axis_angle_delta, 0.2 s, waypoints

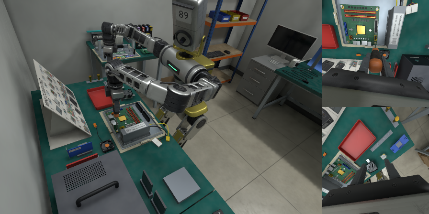R 341 -330 220, 0 0 -100, -50 -87 0, 52. L 450 44 195, 0 0 -100, 17 98 0, 28. Base. Camera 677 675 777, -47 -60 -64, -84 52 13

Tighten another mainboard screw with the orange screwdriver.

right position: 0.0 0.0 0.0
left position: 0.0 0.0 0.0; rotation: 0.00 0.00 1.00 28.0; gripper: 1.9
base: 0.0 0.0 0.0
